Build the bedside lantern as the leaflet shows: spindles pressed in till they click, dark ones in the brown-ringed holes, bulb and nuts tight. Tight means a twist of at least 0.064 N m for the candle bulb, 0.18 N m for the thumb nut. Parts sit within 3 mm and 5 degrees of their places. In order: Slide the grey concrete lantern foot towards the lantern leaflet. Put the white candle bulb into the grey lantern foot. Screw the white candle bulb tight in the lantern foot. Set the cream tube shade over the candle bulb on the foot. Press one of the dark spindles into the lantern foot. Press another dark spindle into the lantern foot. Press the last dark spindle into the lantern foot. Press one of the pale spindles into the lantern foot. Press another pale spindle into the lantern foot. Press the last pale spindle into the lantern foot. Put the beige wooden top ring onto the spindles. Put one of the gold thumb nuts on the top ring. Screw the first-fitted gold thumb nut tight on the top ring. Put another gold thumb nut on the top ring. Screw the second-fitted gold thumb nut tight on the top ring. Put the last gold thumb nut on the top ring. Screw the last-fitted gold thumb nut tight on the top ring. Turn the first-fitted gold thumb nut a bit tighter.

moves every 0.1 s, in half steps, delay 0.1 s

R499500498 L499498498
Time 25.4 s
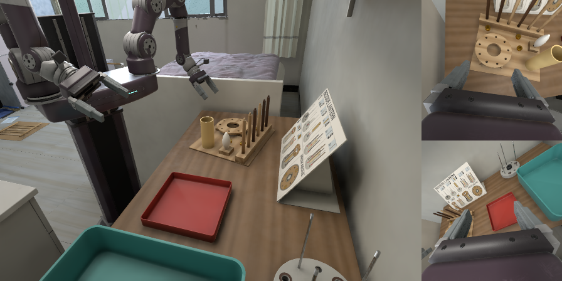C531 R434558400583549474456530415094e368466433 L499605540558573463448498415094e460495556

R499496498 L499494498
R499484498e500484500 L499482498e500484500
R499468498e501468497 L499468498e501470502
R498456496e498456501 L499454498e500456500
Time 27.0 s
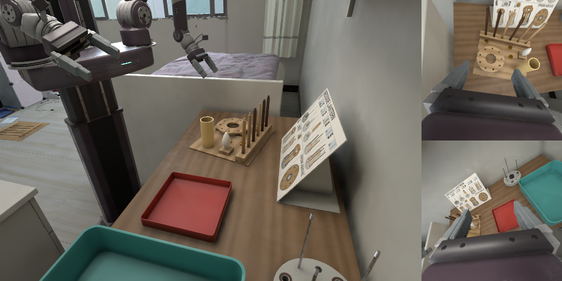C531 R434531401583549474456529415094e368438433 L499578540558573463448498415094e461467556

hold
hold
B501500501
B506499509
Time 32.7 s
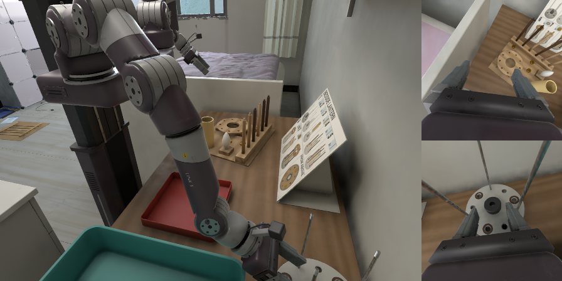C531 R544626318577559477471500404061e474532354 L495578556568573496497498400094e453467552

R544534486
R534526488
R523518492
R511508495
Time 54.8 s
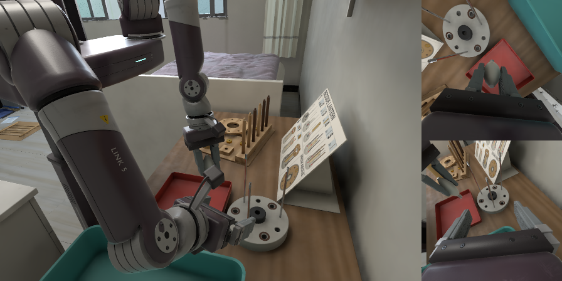C531 R505592335548557567581500442094e445507328 L495600379511598483406505466034e477477407

L546500485506492504500
L550502483509490505500
L543502484507492506500
L532502489504494505500
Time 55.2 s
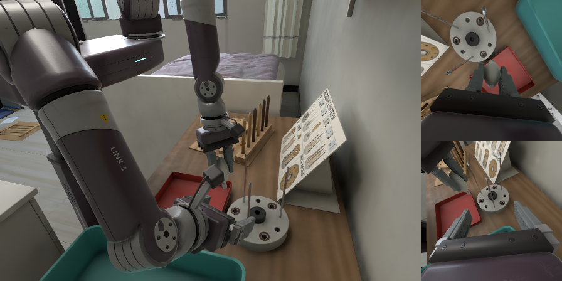C531 R505592335548557567581500442094e445507328 L504600375509599486408503460034e487477400

L527500492504494505500
L528500493506494504500e523510492
L534500493508496503500e514516502
L550506485512494506500e515532508
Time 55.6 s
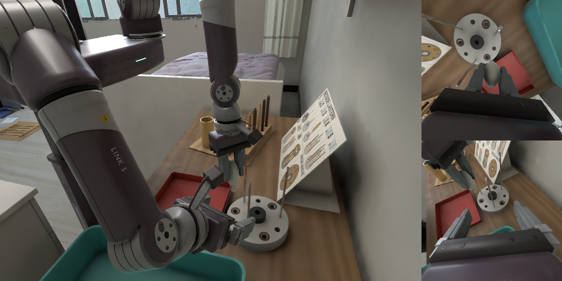C531 R505592335548557567581500442094e445507328 L510601374505599490410500456034e496477395

L568510490517488508500
L574512492512486506500
L564524494504490503500
L544534499499494498500
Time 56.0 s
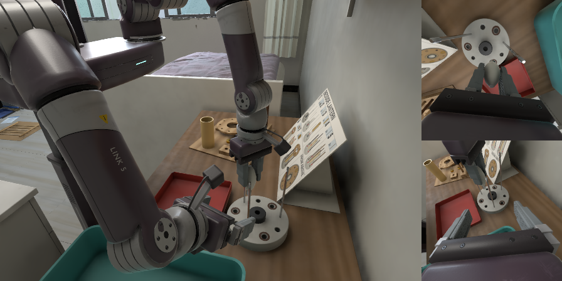C531 R505592335548557567581500442094e445507328 L522604371500600499413499450034e500486397

L520542500498496496500
L504530500
hold
hold
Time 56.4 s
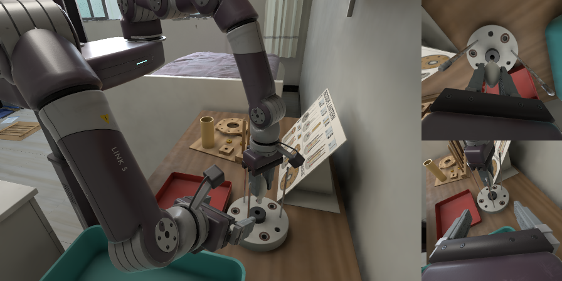C531 R505592335548557567581500442094e445507328 L529612371500600500415500447034e503495398

L498498501
hold
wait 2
L500498500
hold
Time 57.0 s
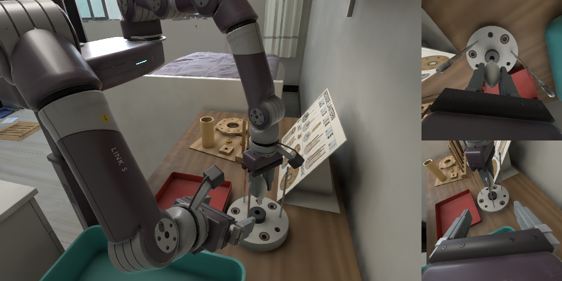C531 R505592335548557567581500442094e445507328 L529612371501600499415500447034e503495398

hold
L497514504501500502500
L494530505504500503500
L495536504
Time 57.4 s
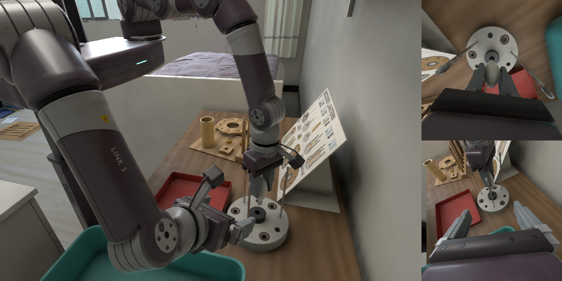C531 R505592335548557567581500442094e445507328 L529613370500600500415500447034e503497398

L497530504
L499524503
L499520503
L499518503
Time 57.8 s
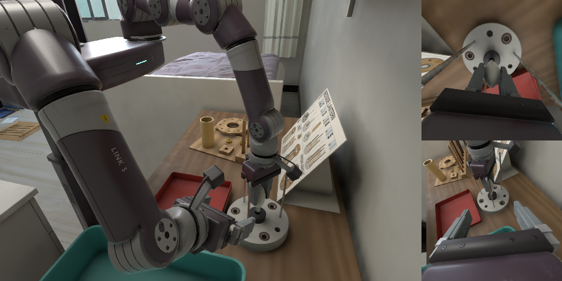C531 R505592335548557567581500442094e445507328 L528620371499600501415500447034e502504398

L498516501
L499510503
hold
hold
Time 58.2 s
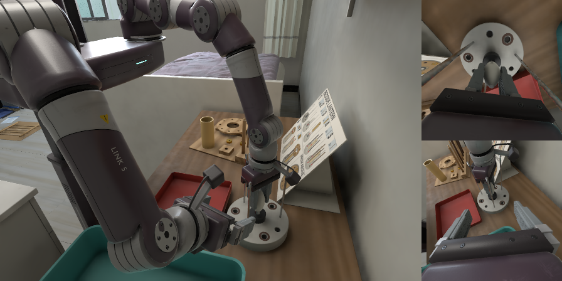C531 R505592335548557567581500442094e445507328 L528624371499600501415500447034e502508398

hold
L498502501498546501500
L498502501498592501500
L498502501498610501500
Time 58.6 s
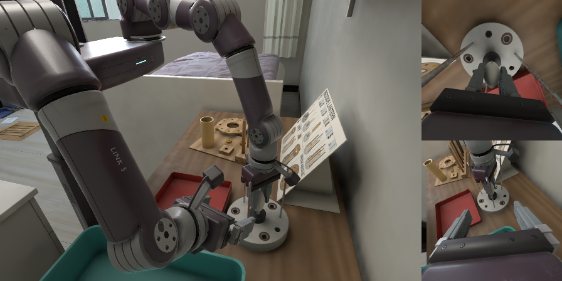C531 R505592335548557567581500442094e445508328 L528624371499600501409500458034e502508398

L498502501499612503500
L498502501499612503500
L499502503499612503500
L499502503499612503500
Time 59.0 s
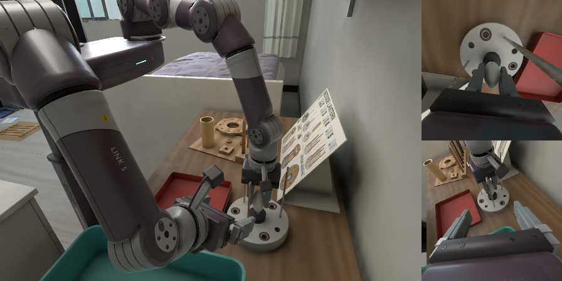C531 R505592335548557567581500442094e445508328 L528624371500600501407499537034e502508398

L498502501499612503500
L498502501499612503500
L499502503499614503500
L499502503499612503500
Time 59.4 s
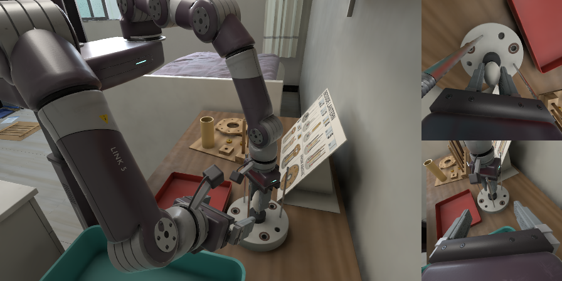C531 R505592335548557567581500442094e445508328 L528624371499600501465499594034e502508398

L499502503501612502500
L499502503501612502500
L499502503501612502500
L499502503499612503500
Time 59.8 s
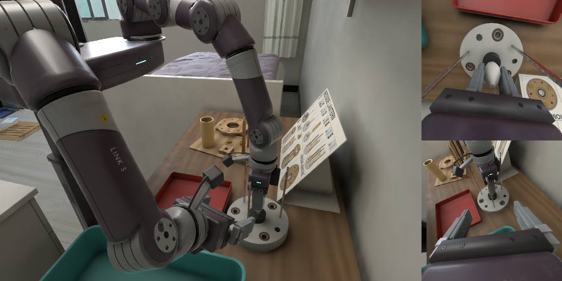C531 R505592335548557567581500442094e445508328 L528624371499600501545499589034e502509398

L499502503498614501500
L499502503498614501500
L499502503498612501500
L499502503499612503500
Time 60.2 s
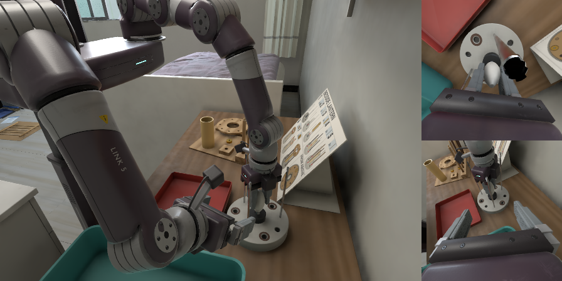C531 R505592335548557567581500442094e445508328 L528624371499600501596500527034e502509398

L499502503499612503500
L499500503498612501500
L499500503498612501500
L499500503499612503500
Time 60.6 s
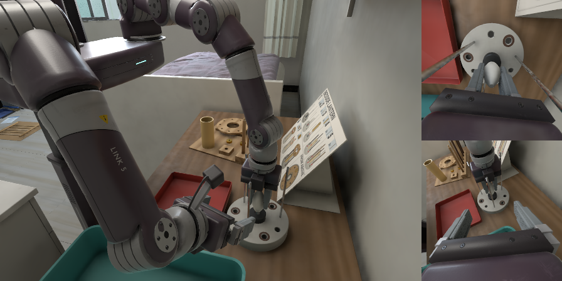C531 R505592335548557567581500442094e445508328 L528624371499600501585501448034e502509398

L499500503499612503500
L499500503498612501500
L501500502500612500500
L501500502500612500500
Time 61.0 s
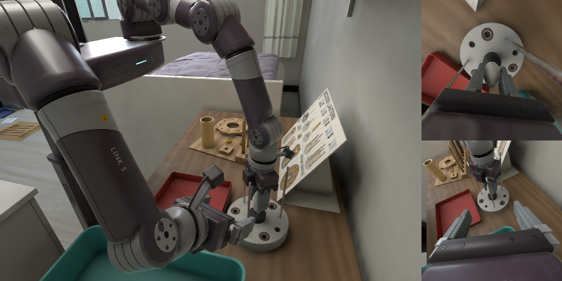C531 R505592335548557567581500442094e445507328 L528624371499600501519501402034e502509398

L501500502498604501500
L501500502498570501500
L501500502498524501512
L500500500500464500500
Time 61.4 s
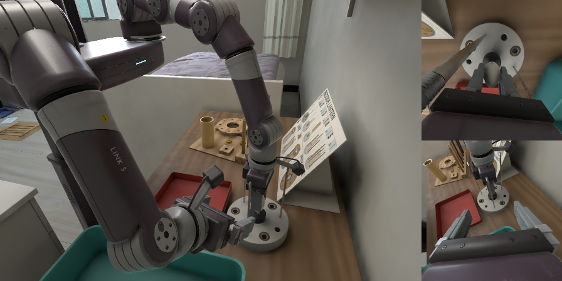C531 R505592335548557567581500442094e445507328 L528624371499600501451501413034e502509398

L499500503500414500500
L497498504500392500500
L497496504500388500500
L498496501502388499500
